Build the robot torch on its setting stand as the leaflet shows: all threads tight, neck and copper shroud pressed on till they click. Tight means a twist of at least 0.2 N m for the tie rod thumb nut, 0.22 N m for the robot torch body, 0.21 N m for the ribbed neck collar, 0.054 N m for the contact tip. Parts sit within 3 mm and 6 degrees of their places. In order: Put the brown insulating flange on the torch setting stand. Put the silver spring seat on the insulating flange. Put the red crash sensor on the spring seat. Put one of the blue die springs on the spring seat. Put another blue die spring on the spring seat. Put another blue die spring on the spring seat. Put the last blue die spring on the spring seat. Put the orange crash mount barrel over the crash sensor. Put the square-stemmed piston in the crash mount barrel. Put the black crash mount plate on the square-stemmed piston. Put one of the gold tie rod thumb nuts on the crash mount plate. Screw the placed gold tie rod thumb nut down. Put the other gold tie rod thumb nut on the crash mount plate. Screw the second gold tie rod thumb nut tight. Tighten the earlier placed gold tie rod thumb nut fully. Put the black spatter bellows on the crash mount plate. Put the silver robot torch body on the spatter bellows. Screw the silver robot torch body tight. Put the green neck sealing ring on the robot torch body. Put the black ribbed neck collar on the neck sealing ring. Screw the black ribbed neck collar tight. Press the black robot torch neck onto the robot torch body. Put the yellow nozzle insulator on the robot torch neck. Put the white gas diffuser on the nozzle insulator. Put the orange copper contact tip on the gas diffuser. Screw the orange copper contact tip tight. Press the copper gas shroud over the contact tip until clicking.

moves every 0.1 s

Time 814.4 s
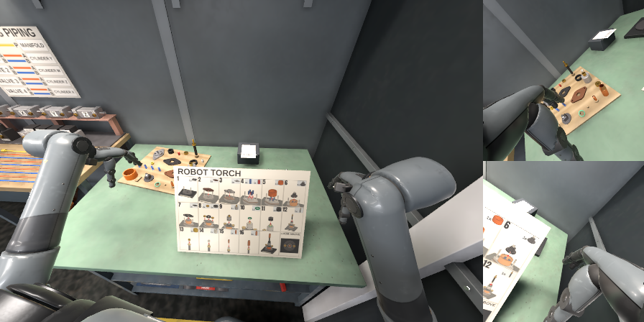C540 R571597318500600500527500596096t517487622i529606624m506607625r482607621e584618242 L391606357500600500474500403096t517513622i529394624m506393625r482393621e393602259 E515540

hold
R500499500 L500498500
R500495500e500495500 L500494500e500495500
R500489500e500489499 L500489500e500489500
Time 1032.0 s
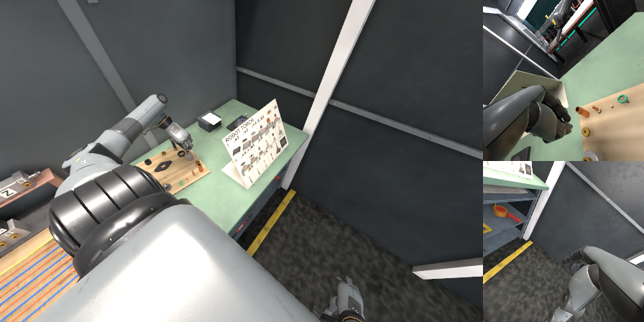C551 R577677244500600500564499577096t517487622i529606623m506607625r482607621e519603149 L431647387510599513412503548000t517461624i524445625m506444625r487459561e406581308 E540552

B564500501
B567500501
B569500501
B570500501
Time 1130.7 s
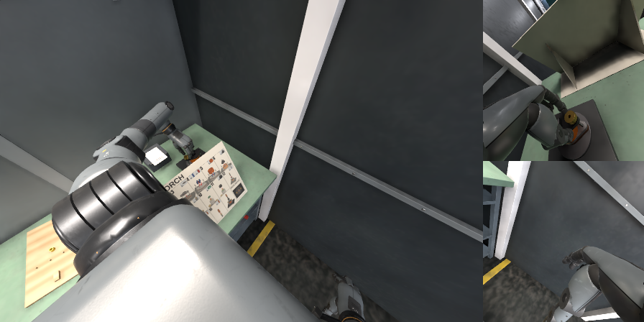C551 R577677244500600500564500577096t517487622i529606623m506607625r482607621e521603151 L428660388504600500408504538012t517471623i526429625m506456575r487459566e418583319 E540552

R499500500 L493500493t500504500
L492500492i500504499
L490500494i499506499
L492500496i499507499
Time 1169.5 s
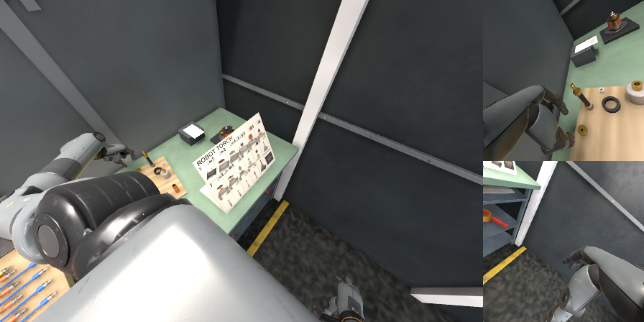C551 R577678244500600500564500577096t517487622i529606623m506607625r482607621e521603151 L358660375501600500488500401020t517479623i526428624m506456575r487459566e394581279 E540552

L499529500500498501500
L501515500
hold
hold
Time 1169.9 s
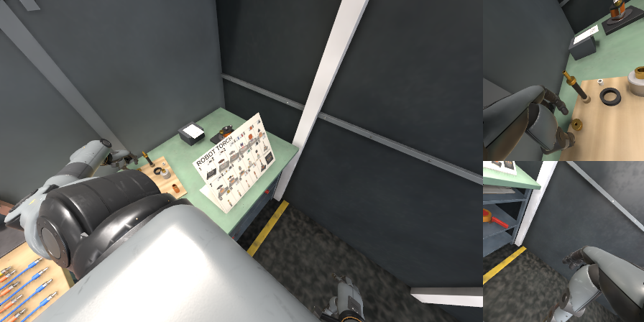C551 R577678244500600500564500577096t517487622i529606623m506607625r482607621e521603151 L358668374500600500489500401020t517479623i526428624m506456575r487459566e397585282 E540552

hold
hold
L502510502
L503519504
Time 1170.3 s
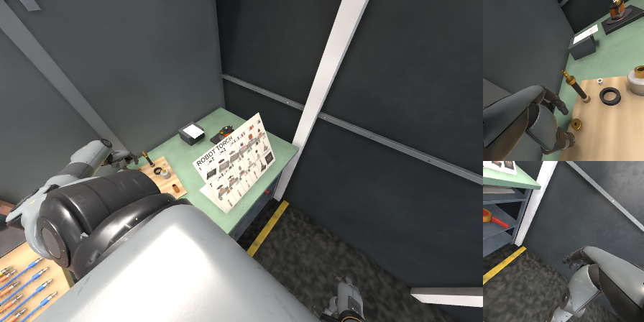C551 R577678244500600500564500577096t517487622i529606623m506607625r482607621e521603151 L358670375500600500489500401020t517479623i526428624m506456575r487459566e397586283 E540552

L503521505
L502517504
L501513501
L500509500
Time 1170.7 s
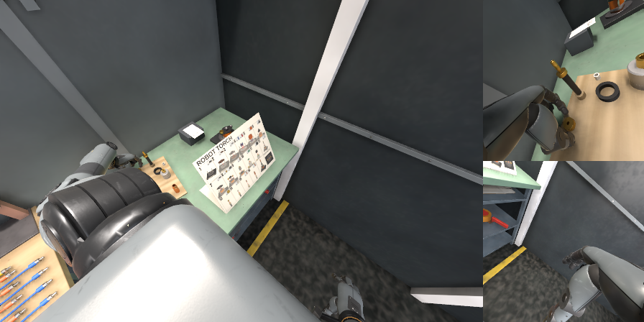C551 R577678244500600500564500577096t517487622i529606623m506607625r482607621e521603151 L359677376500600500489500401020t517479623i526428624m506456575r487459566e402590289 E540552

hold
hold
L501500500
hold
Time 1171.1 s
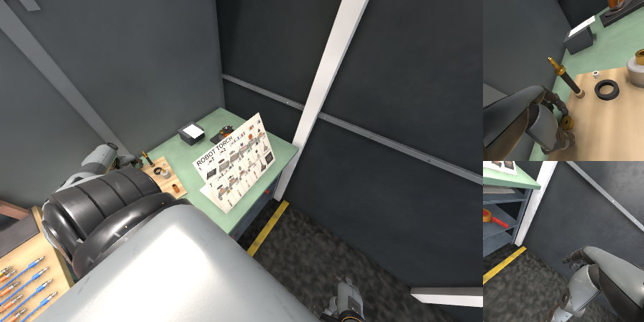C551 R577678244500600500564500577096t517487622i529606623m506607625r482607621e521603151 L359679376500600500489500401020t517479623i526428624m506456575r487459566e402590291 E540552

Lt500497500i500501500
Lt500495500i500503500
hold
Lt500496500i500503500
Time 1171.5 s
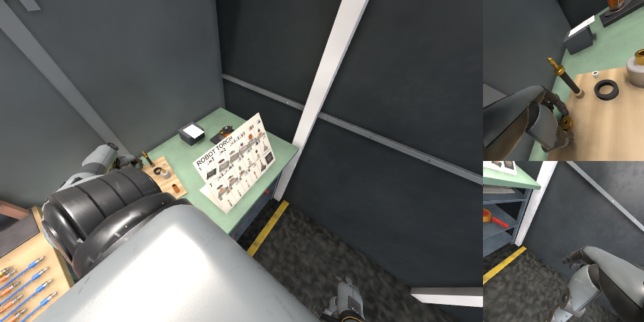C551 R577678244500600500564500577096t517487622i529606623m506607625r482607621e521603151 L359679376500600500489500401014t517474623i526431624m506456575r487459566e402590291 E540552

Lt500497500i500503500
Lt500497500
Lt500497500i500503500
Lt500497500i500503500
Lt500501500i500499500
Lt500497499i500503499m500500499r500500499
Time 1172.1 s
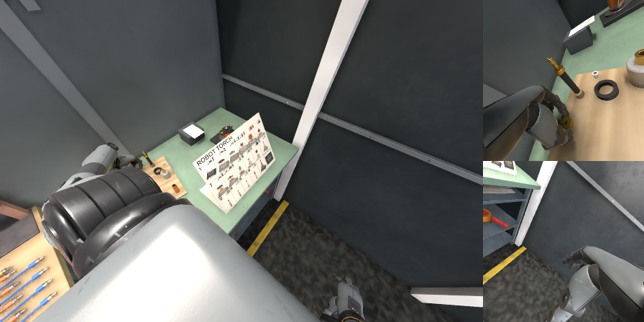C551 R577678244500600500564500577096t517487622i529606623m506607625r482607621e521603151 L359679376500600500489500401011t517472623i525433625m506456575r487459566e402590291 E540552

Lt501494498i500506498m500500497r500500497
hold
Lt501494499m500500497r500500497
Li500506499m500500497r500500497
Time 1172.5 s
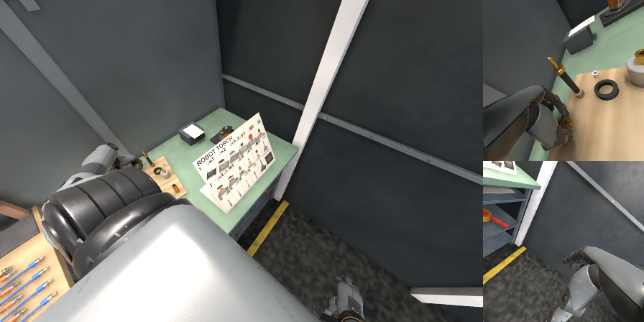C551 R577678244500600500564500577096t517487622i529606623m506607625r482607621e521603151 L359679376500600500489500401009t517470623i525434624m506456572r487459563e402590290 E540552

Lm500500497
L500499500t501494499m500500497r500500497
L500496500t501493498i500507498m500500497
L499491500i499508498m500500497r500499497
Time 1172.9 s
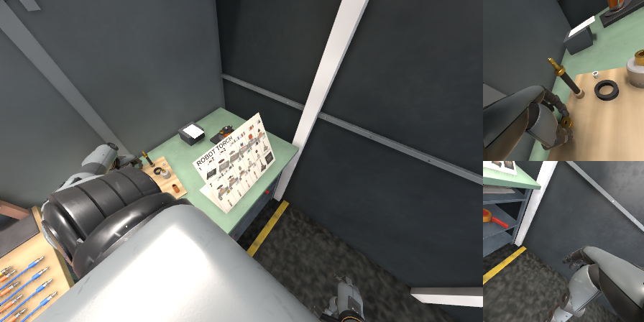C551 R577678244500600500564500577096t517487622i529606623m506607625r482607621e521603151 L359678376500600500489500401008t517470623i525435624m506456568r487459560e402590290 E540552

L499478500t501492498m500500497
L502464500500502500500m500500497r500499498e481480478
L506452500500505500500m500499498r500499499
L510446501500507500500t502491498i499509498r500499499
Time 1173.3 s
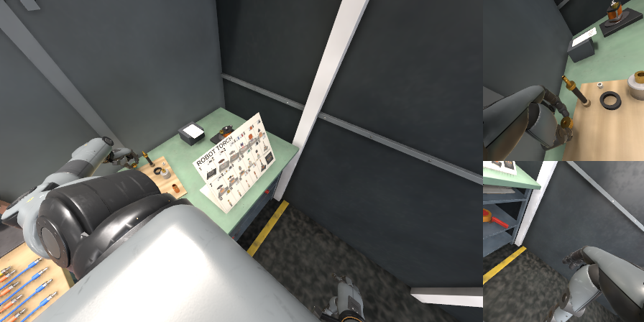C551 R577677244500600500564500577096t517487622i529606623m506607625r482607621e521603151 L360664376500600500486500401008t516470623i525435624m506456564r487458557e395582281 E540552

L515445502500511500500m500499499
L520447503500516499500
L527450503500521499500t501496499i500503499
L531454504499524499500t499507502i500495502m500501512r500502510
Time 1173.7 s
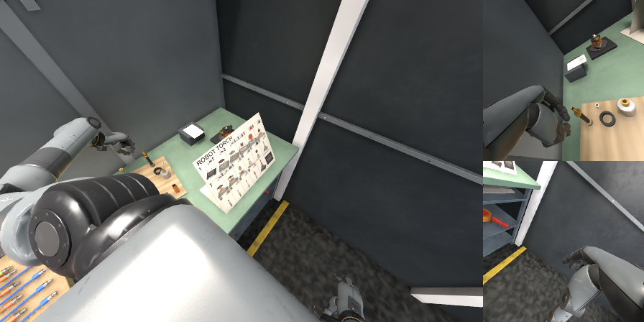C551 R577677244500600500564500577096t517487622i529606623m506607625r482607621e521603151 L369641377499600501464500407000t518461621i524444622m506455563r486457557e390572276 E540552

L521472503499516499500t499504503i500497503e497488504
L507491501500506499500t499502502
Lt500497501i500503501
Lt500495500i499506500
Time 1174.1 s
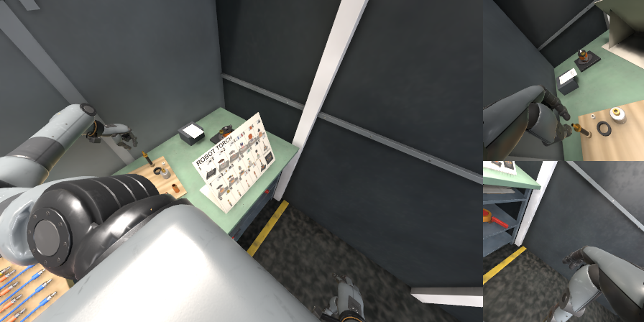C551 R577677244500600500564500577096t517487622i529606623m506607625r482607621e521603151 L374633378500600500451500413000t517464623i525441625m506456575r487459566e389569276 E540552

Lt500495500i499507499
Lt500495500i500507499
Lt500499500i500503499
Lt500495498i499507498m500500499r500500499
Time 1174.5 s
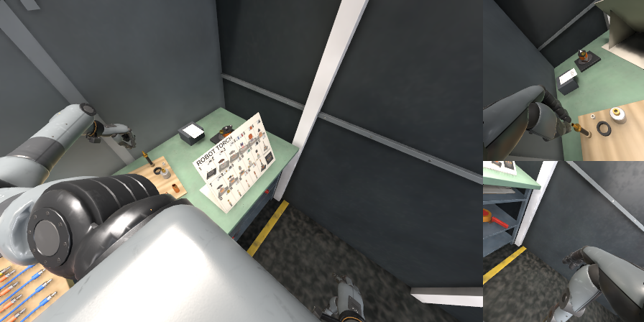C551 R577677244500600500564500577096t517487622i529606623m506607625r482607621e521603151 L374633378500600500451500413000t517460624i524448625m506456575r487459566e389569277 E540552

Lt501491496i499511496m500500497r500500497 B494500500
Lt501493497i499508497 B485500500
Lt501497500i500503499m500500497r500500497 B474500500
Lt501497500i500503499m500500497r500500497 B464500500
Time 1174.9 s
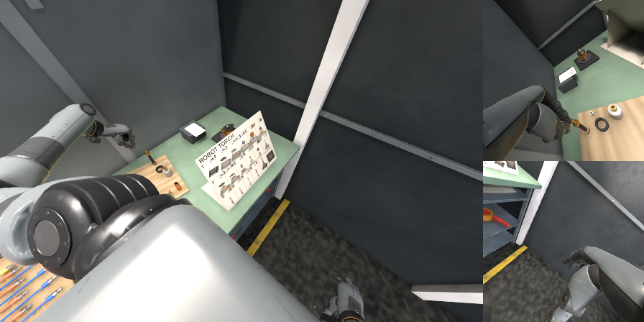C551 R576677243500600500564500577096t517487622i529606623m506607625r482607621e520603150 L373633377500600500451500413000t516460623i524450625m506456572r487459563e388569275 E540552

Lm500500497 B455500500
Lt501496499m500500497 B448500500
B441500500
B437500500
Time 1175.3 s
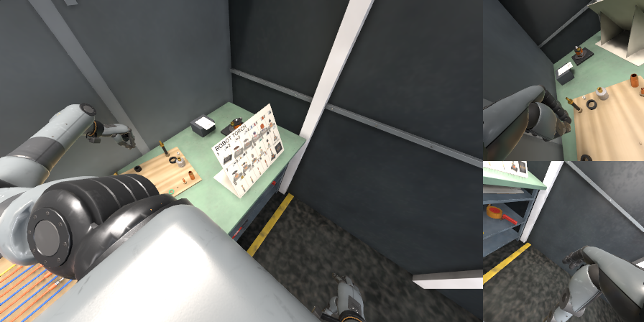C551 R577677244500600500564500577096t517487622i529606623m506607625r482607621e521603150 L374633378500600500451500413000t516460624i524449625m506456568r487459561e389569276 E540552

B435500500
Lm500500501 B433500500
B434500499
B438500499
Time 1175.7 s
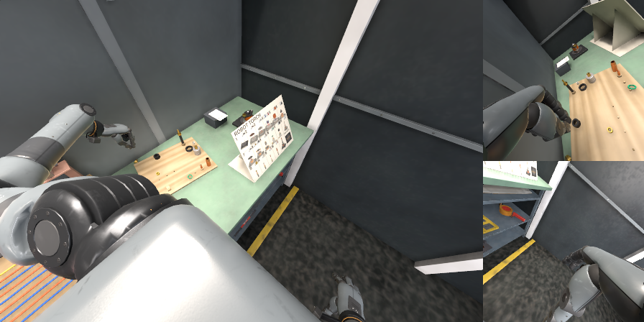C551 R577677244500600500564499577096t517487622i529606623m506607625r482607621e521603151 L374633378500600500451500413000t516460624i524449625m506456569r487459561e389569277 E540552

B442500499
B448500500
B456500500
B465500500
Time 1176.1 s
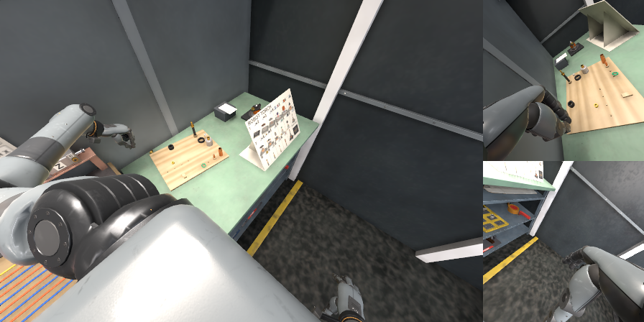C551 R577677244501600501564499577096t517487622i529606623m506607625r482607621e522603152 L374633378501600500451501413000t516460624i524449625m506456569r487459561e390569277 E540552

Li500503499 B475500500
Lt501497499 B486500500
hold
hold
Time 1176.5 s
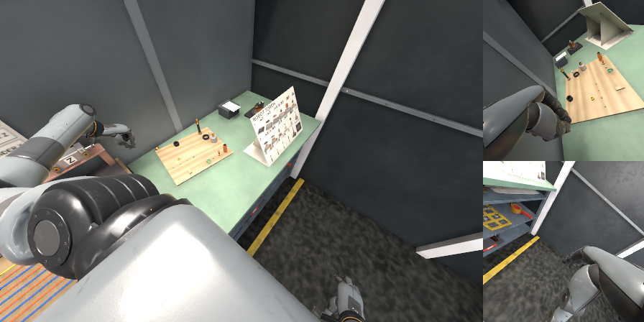C551 R577677244501600501564499577096t517487622i529606623m506607625r482607621e522603152 L374633378501600500451501413000t516460624i524449625m506456569r487459561e390569277 E540552

hold
hold
hold
L500501514505498506500
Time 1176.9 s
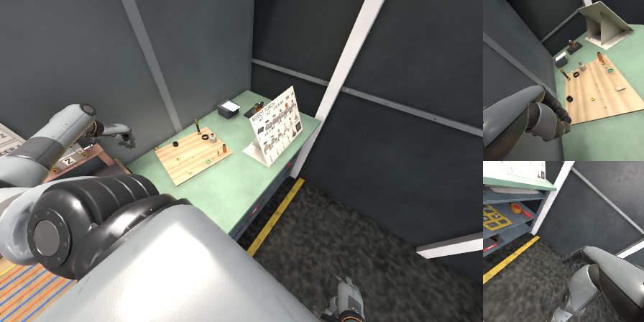C551 R577677244500600500564500577096t517487622i529606623m506607625r482607621e521603151 L374633378500600500451500413000t516460624i524449625m506456569r487459561e389569277 E540552

L503503531510497513500t500502499i500499500m500501501r500500501
L505506542513496517500t500512500i501488501m500501503r500500503
L505508545515496518500t500520500i502479500m500500505r500500505
L505507540514496517500t500518500i502480500m500500505
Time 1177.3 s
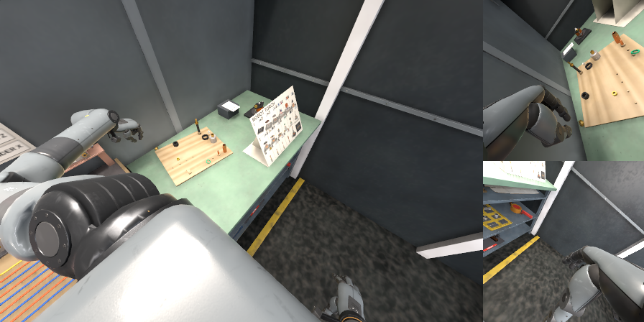C551 R577677244500600500564500577096t517487622i529606623m506607625r482607621e521603151 L374636394478596516455505411006t516470624i525438626m506457572r487459564e390570281 E540552

L503507533512497515500r500500503
L503508528510498513500m500500501
L503510526509498511500t501501501i500499500
L503513525509498510500
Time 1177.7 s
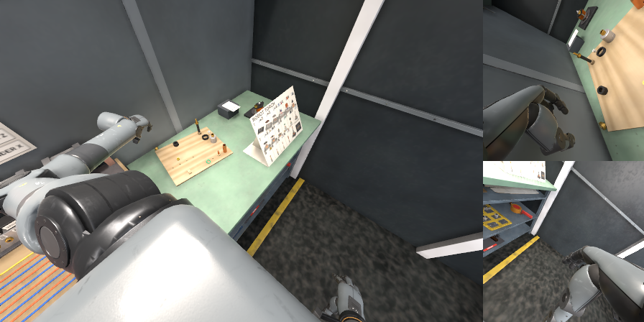C551 R577677244500600500564500577096t517487622i529606623m506607625r482607621e521603151 L375639408459587529458510410023t516481623i526426625m506456575r487459567e395578288 E540552

L503516523508498510500t501500500
L502518516505498508500
L502517509503499505500
L501510504
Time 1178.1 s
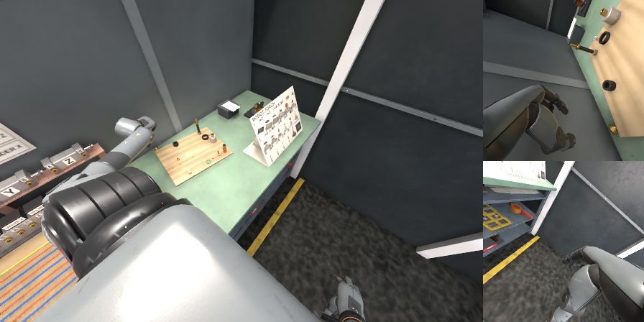C551 R577677244500600500564500577096t517487622i529606623m506607625r482607621e521603151 L375646415450579534459512410023t517481623i526426625m506456575r487459567e403590292 E540552

hold
L500499500501500500500
hold
L500501500
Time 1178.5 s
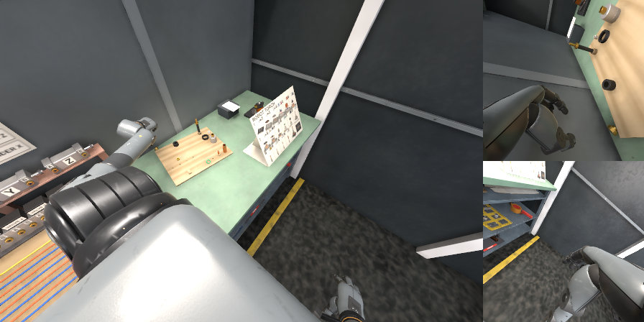C551 R577677244500600500564500577096t517487622i529606623m506607625r482607621e521603151 L375647416449579535459513410023t517481623i526426625m506456575r487459567e404591293 E540552

R500504500e500505500 L500505500e500504500
R500512500e500512500 L500512500e499512500
R500520500e500519500 L500519500e500519500
R500525500e500522501 L500524500e501522500
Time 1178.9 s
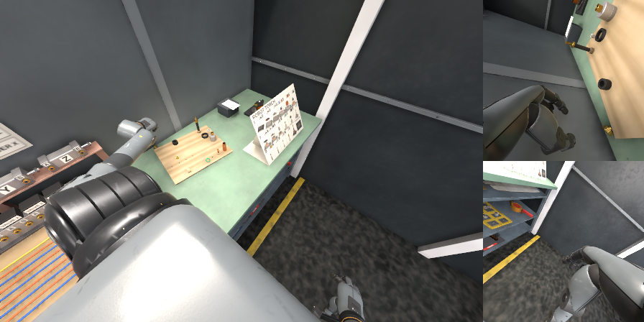C551 R577678244500600500564500577096t517487622i529606623m506607625r482607621e521603151 L375647416449579535459513410023t517481623i526426625m506456575r487459567e404591293 E540552

R500526500e500522502 L500526500e502523501
R500522500e500521501 L500523500e501522500
R500520500e500521500 L500520499e500521499
R500520500e500520500 L500519499e500520499
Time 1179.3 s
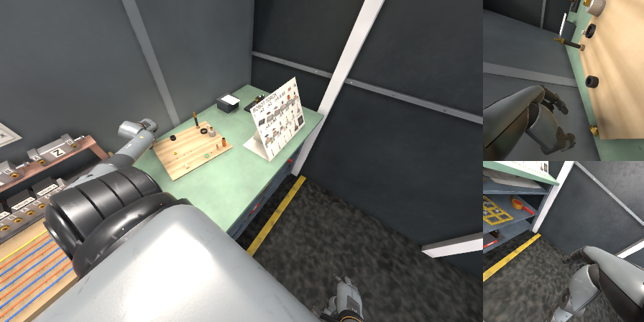C551 R577679244500600500564500577096t517487622i529606623m506607625r482607621e521603151 L375649416449579535459513410023t517481623i526426625m506456575r487459567e405592293 E540552

R500519500e500519500 L500518500e500519500
R500513500e500518498 L500513500e497516499
Re500510498 Le497509499
L500500500
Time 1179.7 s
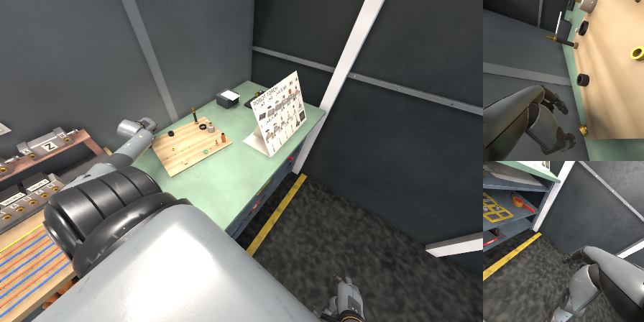C551 R577677244500600500564500577096t517487622i529606623m506607625r482607621e521603151 L375647415449579535459513410023t517481623i526426625m506456575r487459567e404591293 E540552

hold
hold
hold
L498507501i500502500
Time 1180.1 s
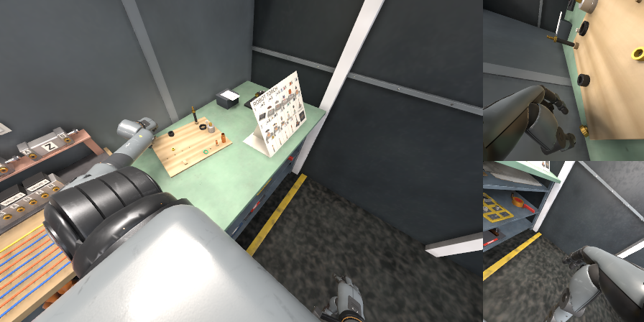C551 R577677244500600500564500577096t517487622i529606623m506607625r482607621e521603151 L375647416449579535459513410023t517481623i526426625m506456575r487459567e404591293 E540552

L495512502500499500500t500496500i499506499m500500499r500500499
L494513502t500498500i500502500m500499500r500501500
L495512503500499500500
L494510502i500498500m500500501
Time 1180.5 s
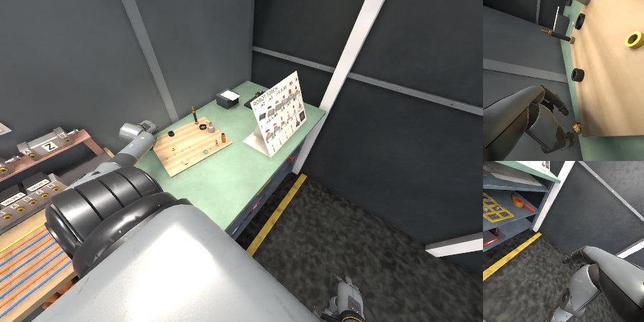C551 R577677244500600500564500577096t517487622i529606623m506607625r482607621e521603151 L373653417449579534460513409020t517479623i526429625m506456575r487460567e406592296 E540552

L495508502
L497507501r500499500
L500504501
L501502500
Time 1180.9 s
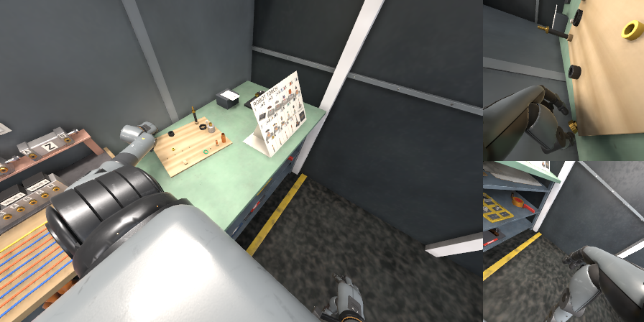C551 R577677244500600500564500577096t517487622i529606623m506607625r482607621e521603151 L372655418449579534460513409020t517479623i526428625m506456575r487460567e408592298 E540552

L500501499
hold
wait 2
L500501500
L499503500
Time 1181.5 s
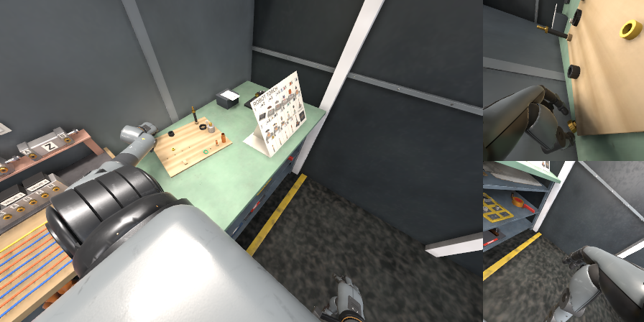C551 R577677244500600500564500577096t517487622i529606623m506607625r482607621e521603151 L372656417449579534460513409020t517479623i526428625m506456575r487459567e408592298 E540552

L497504501
L497504501
L498503502
L498503502
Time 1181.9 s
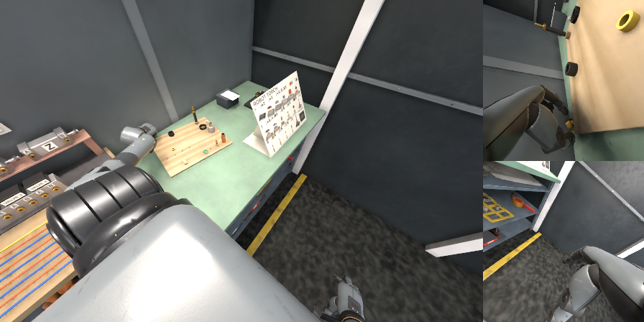C551 R577677244500600500564500577096t517487622i529606623m506607625r482607621e521603151 L370658418449579534460513409020t517479623i526428625m506456575r487459567e409592300 E540552

L498503502
L498503501
L499503501
L498503501
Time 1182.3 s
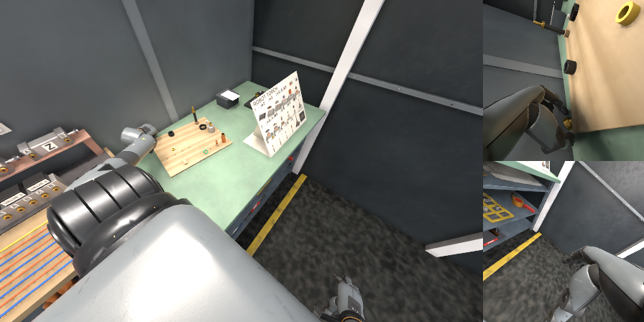C551 R577677244500600500564500577096t517487622i529606623m506607625r482607621e521603151 L369659419449579534460513409020t517479623i526428625m506456575r487459567e409591302 E540552

hold
L500501500
hold
L500500500
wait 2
